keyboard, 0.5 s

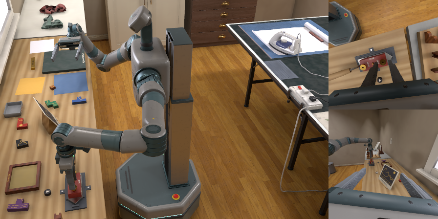R -548 934 1790, -5 23 -97, -99 11 8, 128. L -372 1116 1031, 0 100 0, 10 0 -100, 39. Base. Camera 2016, 0 58 81, 100 -1 0

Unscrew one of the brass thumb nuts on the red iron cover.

L> f23 w1
